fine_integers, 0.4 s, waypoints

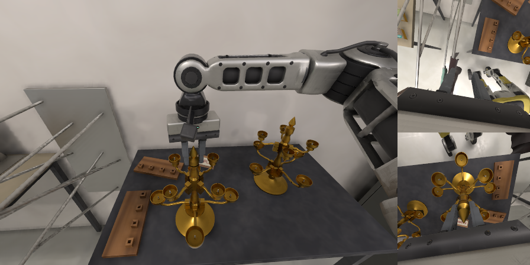R 403 -126 288, 0 0 -100, 18 98 0, 27. L 335 297 370, 19 -7 -98, -34 -94 0, 38. Base. Head -21 33. Camera 123 -32 558, 78 -30 -54, -36 -93 0
40255,-12586,28815,-2789,-31287,-51,2678,33527,29708,36981,30467,-5346,3173,3815,0,0,0,-3673,5735

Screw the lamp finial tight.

40286,-12498,28811,-15828,-27105,-72,18,33537,29735,36965,30462,-5349,3174,3815,-1,-1,1,-3659,5735
